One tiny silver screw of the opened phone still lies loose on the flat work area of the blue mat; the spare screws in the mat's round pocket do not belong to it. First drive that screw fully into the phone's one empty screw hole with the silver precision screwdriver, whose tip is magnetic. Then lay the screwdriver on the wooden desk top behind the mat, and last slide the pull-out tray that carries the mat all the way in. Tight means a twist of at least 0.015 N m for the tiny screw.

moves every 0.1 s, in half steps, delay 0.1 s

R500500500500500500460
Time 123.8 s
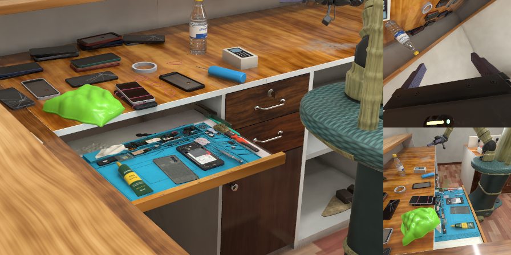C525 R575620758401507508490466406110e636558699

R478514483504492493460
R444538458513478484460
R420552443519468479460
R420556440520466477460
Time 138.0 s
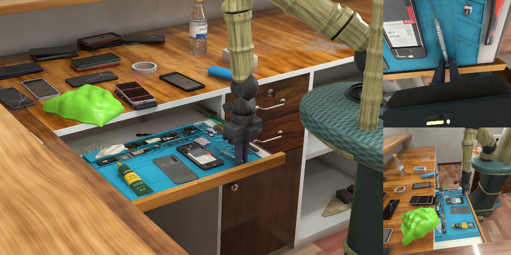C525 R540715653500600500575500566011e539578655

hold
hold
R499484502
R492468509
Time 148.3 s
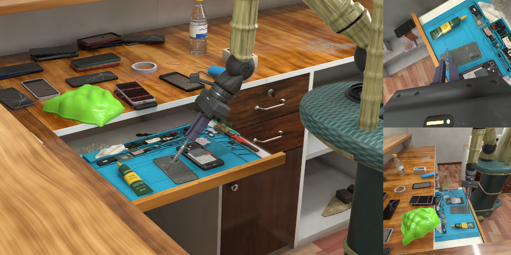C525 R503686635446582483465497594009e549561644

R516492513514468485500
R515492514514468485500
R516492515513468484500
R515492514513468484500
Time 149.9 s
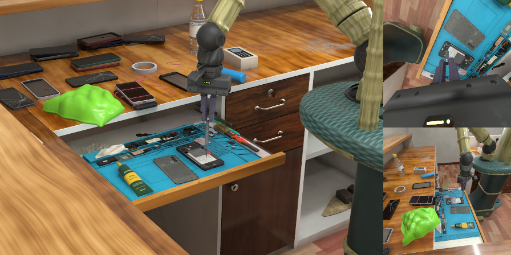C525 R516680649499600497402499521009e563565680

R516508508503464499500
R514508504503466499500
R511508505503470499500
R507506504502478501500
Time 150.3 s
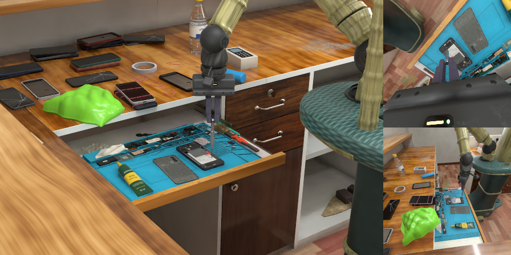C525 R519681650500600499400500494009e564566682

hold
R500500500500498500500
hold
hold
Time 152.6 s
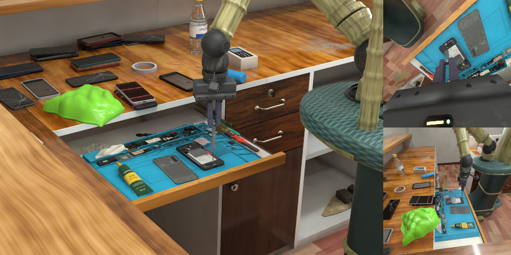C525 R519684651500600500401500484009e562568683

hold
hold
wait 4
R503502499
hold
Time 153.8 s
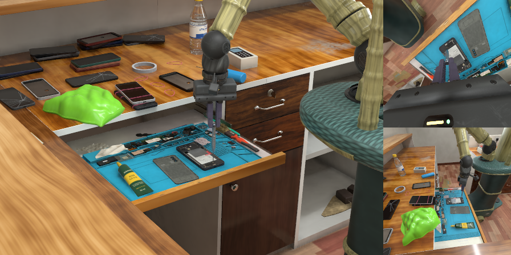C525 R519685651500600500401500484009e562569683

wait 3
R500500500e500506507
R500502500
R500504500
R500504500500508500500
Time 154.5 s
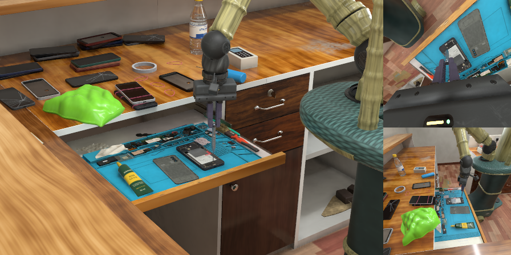C525 R519685651500600500401500484009e562569684

R500502500500548500500
R500502500500594500500
R500504500500614500500
R500502500500610500500
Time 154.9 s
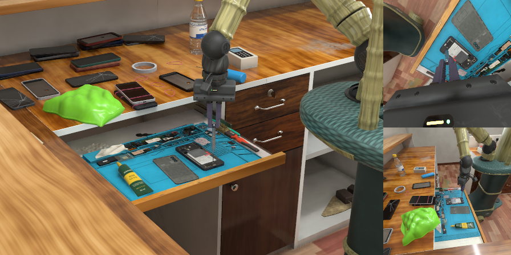C525 R519685651500600500402500520009e561567680

R500502500500570500500
hold
R500502500500504500500
hold
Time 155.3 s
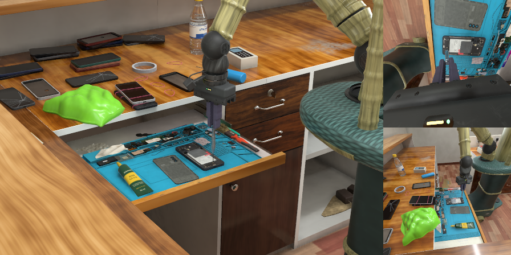C525 R519685651500600500425500566009e560563674

hold
R500502500500544500500e495496485
R500502500500590500500
R500502500503606499500
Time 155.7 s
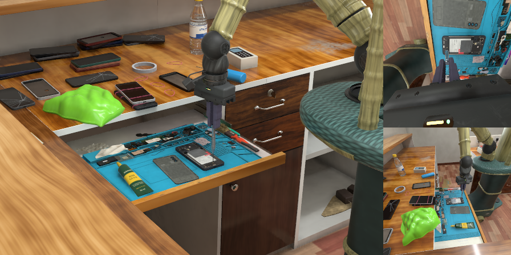C525 R519685651500600500429500570009e560563673

R499502502503608499500
R499502502500608500500
R499502502500602500500e490492467
R499502502502562501500
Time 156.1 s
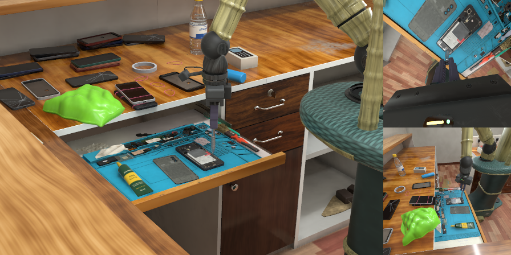C525 R519685651500600500510500599009e558559664

R500502500502522501500
hold
hold
R500502500500538500500
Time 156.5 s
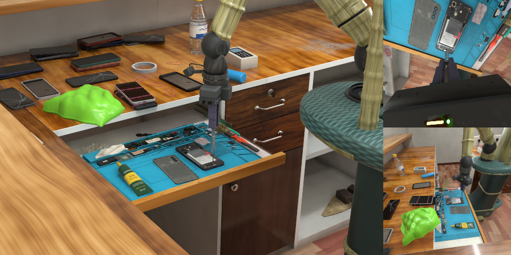C525 R519685651500600500537500593009e557558661

R502502501500578500500
R502502501501592498500
R500502500501592498500
R502502501500592500500
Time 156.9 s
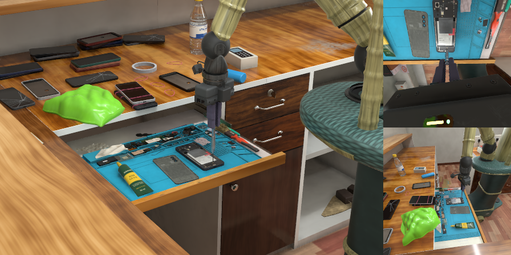C525 R519685651500600500575500566009e556557656

R502502501500592500500
R501502498500592500500
R501502498503586499500e493500471
R501502498503554499500
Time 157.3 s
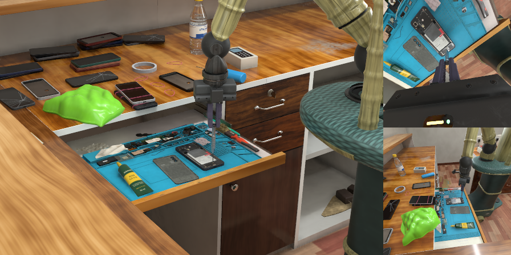C525 R519685651500600499600500503009e555557649

hold
hold
R502502501500550500500
R501502498500600500500
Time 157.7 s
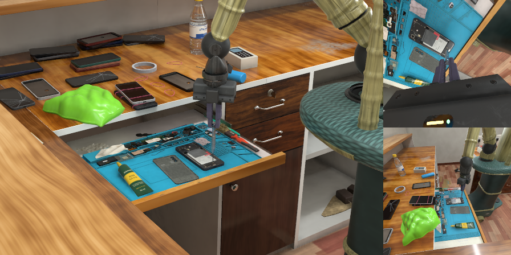C525 R519685651500600500598500480009e554556647

R502504497500616500500
R502502497501616498500
R501502498500618500500
R499504497500618500500
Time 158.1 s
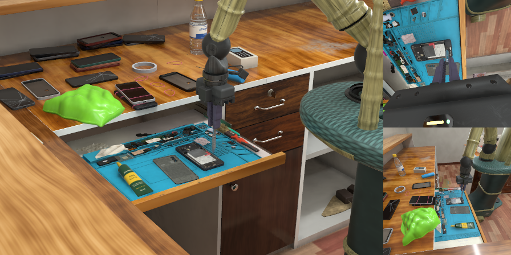C525 R520685651500600500553500415009e553556639

R499502497501616498500
R499502497501608498500
R501502498500568500500
R501502498500524500500
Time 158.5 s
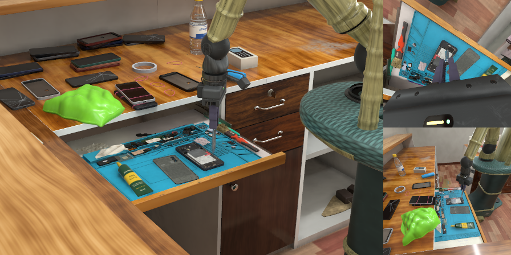C525 R519686650500600500469500405009e551558630

hold
hold
hold
R500498500
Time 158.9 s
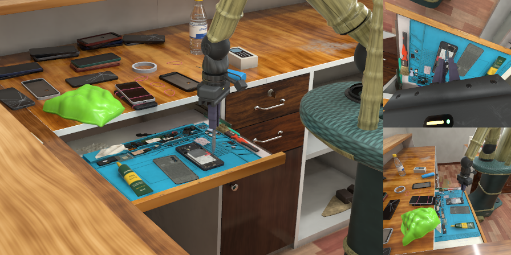C525 R519686650500600500459500409009e551558628

R500494500500492500500
R500494500500460500500
R502496501500424500500
R502498501498404499500
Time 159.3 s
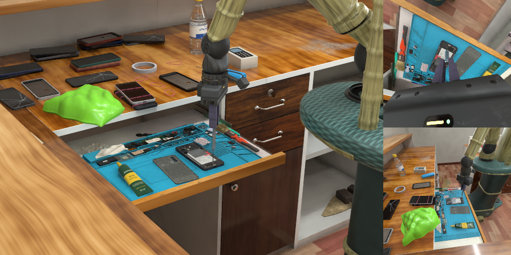C525 R519685650500600500479500402009e551557629

R502500501498396499500
R499500502499390502500
R499500502499388502500
R502498501498390499500
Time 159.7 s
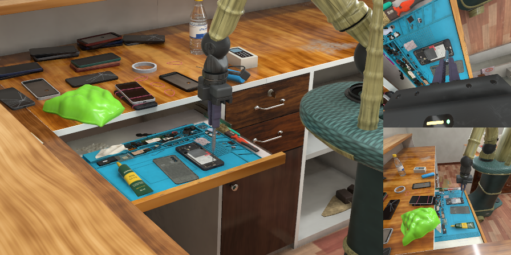C525 R519685651500600500555500417009e553556637

R500498500498390499500
R500500500500388500500
R499500502499388502500
R499500502498390499500
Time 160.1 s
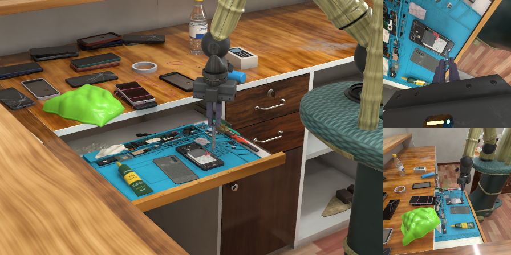C525 R519685651500600500599500487009e554556644

R499500502498390499500
R500500500500390500500
R500500500500390500500
R500500500500390500500e509508544
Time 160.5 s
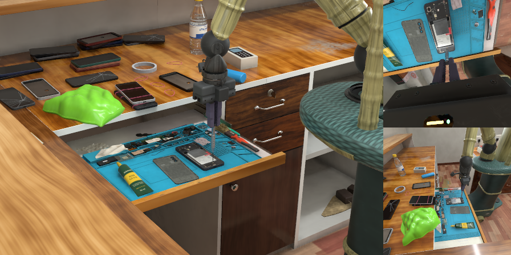C525 R519685651500600500582500557009e556556652

R500498500500390500500
R500498500498390499500
R499500497498388499500
R500500500499390502500
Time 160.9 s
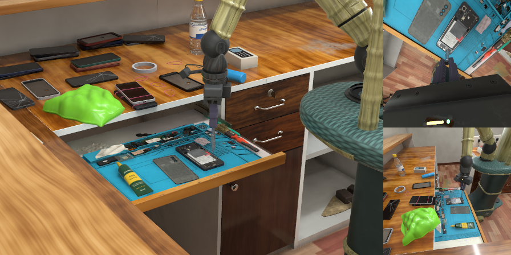C525 R519685651501600500502500600009e558558662

R500500500499388502500
R501500498500388500500
R501500498500390500500
R501500498500390500500
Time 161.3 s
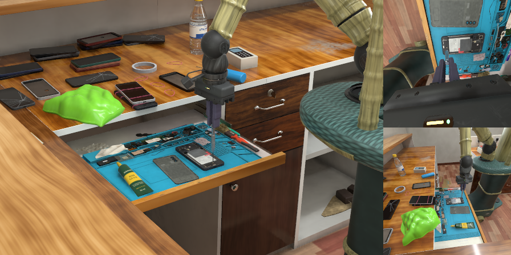C525 R519685651500600500426500567009e560562671

R501500498500390500500e510526547
R501500498500388500500
R502500501500388500500
R503498499500390500500
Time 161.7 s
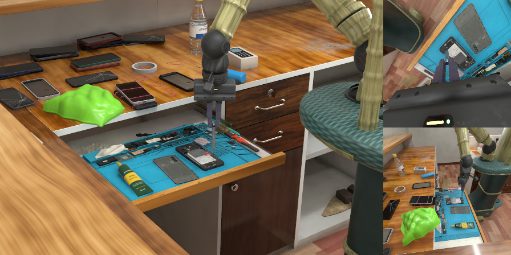C525 R519685651500600500401500490009e562567680

R501498498500390500500
R501500498500388500500e506530538
R500500500498388499500
R502500501498388499500
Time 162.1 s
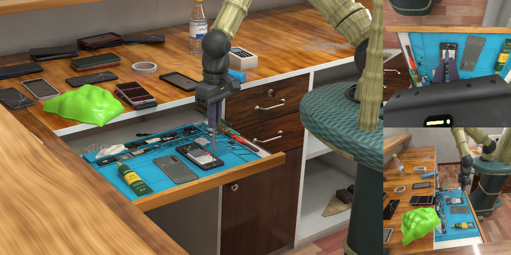C525 R520685650500600500441500419009e563572688

R502500501500388500500
R502500501500390500500e506530530
R500500500500390500500e508542539
R500500500499416502500
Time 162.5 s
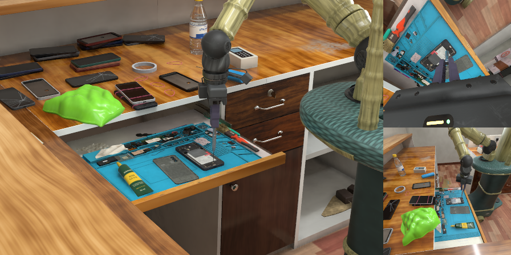C525 R520685651500600500511500401009e565579695

R500500500500464500500
R501498498500492500500
hold
hold
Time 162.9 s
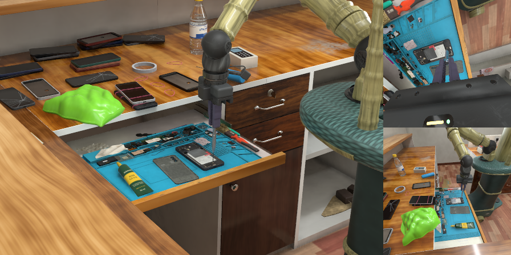C525 R520685651500600500547500412009e565583698

R500502500
R501506498
R501506498
R500504500500508500500
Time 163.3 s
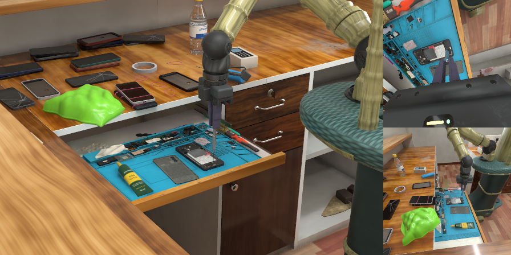C525 R520685651500600500547500412009e565583698

R500504500500546500500
R500502500500588500500e495486485
R499502497500608500500
R500502500500612500500
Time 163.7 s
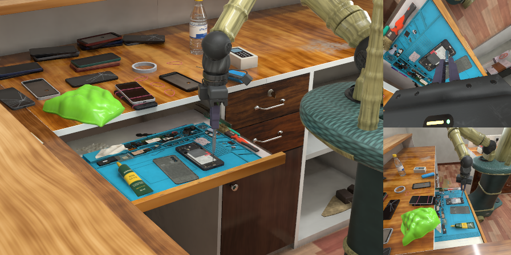C525 R520686651500600500505500400009e565581696

R500504500500614500500
R498504499500614500500e492478476
R498502499501612498500
R499502502501610498500
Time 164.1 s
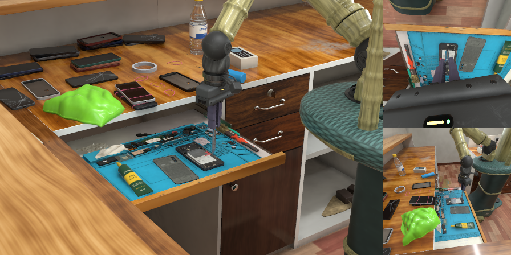C525 R520686650500600500435500424009e564575691

R499504502500612500500
R499504502500614500500e492478468
R499502502500614500500
R499502502501612498500
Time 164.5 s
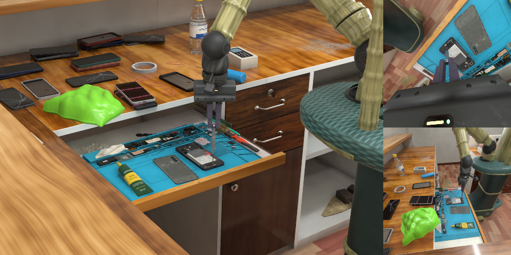C525 R519686651500600500400500508009e562570684

R499504502501612498500
R499504502500612500500e489480462
R501502503500612500500
R500504500501614498500
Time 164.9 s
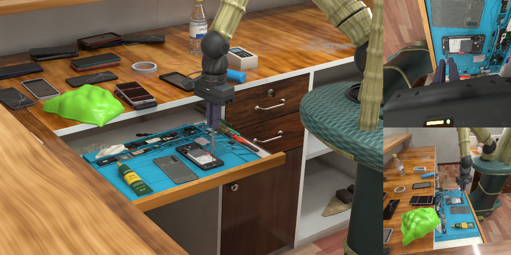C525 R519686651500600499440500580009e560565676

R500504500501612498500
R502502501503612499500e490486457
R502502501500614500500
R502504501500612500500
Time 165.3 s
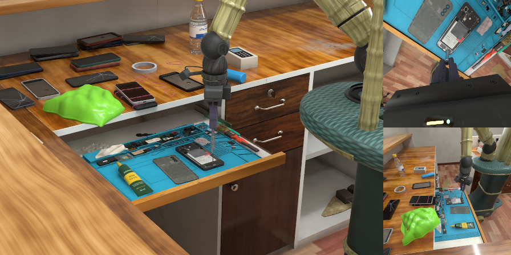C525 R519686651500600500520500598009e558560666

R500504500501612498500
R500502500501612498500
R503502499500612500500
R503504499502614501500
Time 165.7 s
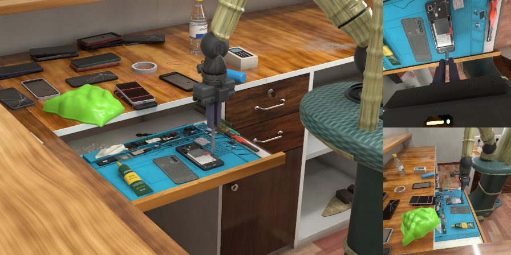C525 R519686651500600500586500551009e556558657

R501502498501614498500
R501502498501612498500
R501504498500612500500e490500467
R501502498502612501500
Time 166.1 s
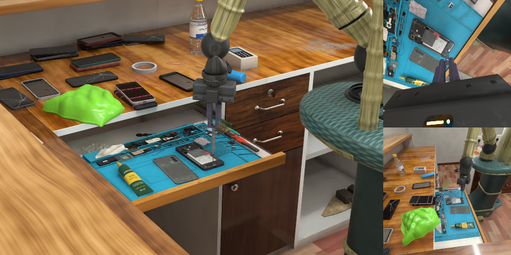C525 R519686651500600500598500479009e555557648

R501502498500612500500
R501504498500614500500
R501504498501612498500
R501502498501610498500e490506465
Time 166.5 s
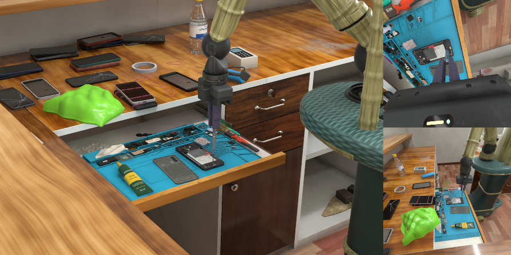C525 R519686651500600500539500408009e553557640

R499502497501608498500
R501504498500604500500
R501502498500568500500
hold
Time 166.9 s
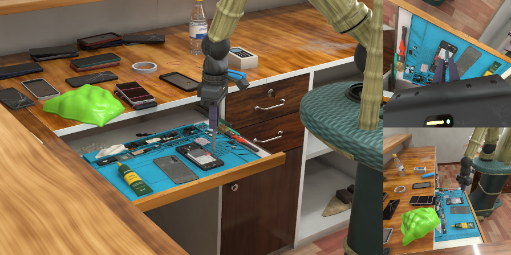C525 R519686650500600500464500407009e551557633

hold
R500498500
R500494500501494498500e500500486
R500494500500460500500e501498491
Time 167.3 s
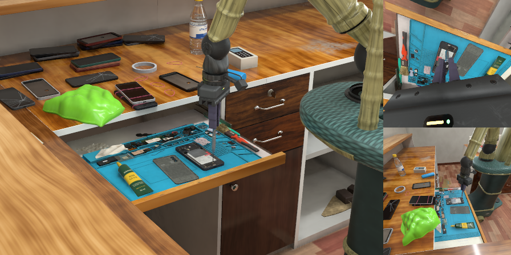C525 R519685650500600500460500408009e551557631

R500498500500424500500
R501500503500406500500
R499498502500394500500
R500498500498390499500
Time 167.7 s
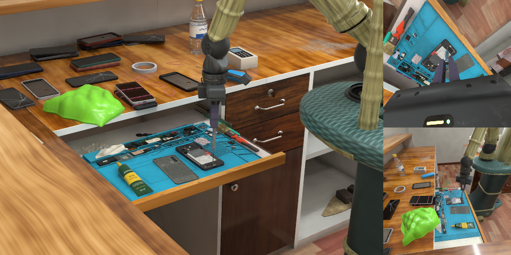C525 R519685651500600500506500400009e552557633

R500500500498390499500
R500500500497390501500e511498545
R500498500499388502500
R501498503499388502500
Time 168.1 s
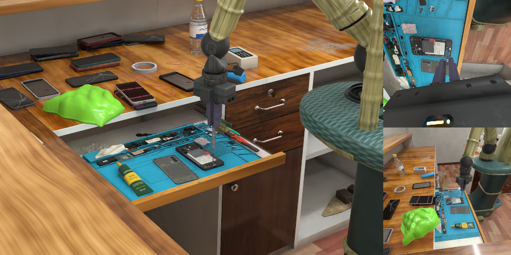C525 R519685651500600500585500447009e554556641

R500500500500390500500
R500500500498390499500
R500500500498390499500e508504543
R499500502500390500500
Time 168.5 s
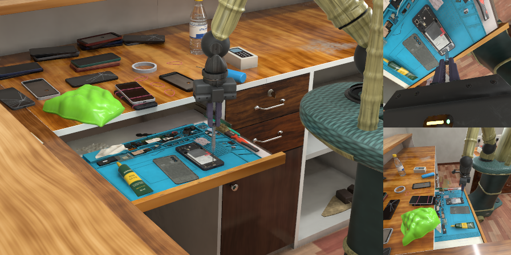C525 R519685651500600500596500528009e556556649

R500500500500390500500
R498500499500390500500
R500500500500390500500e508510546
R500498500500388500500
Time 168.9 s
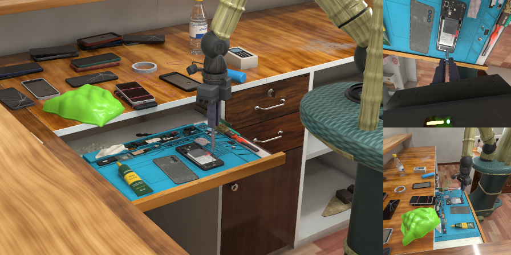C525 R519685651500600500552500585009e557558657

R500498500498390499500
R501500498498390499500
R501500498500390500500
R501500498500388500500
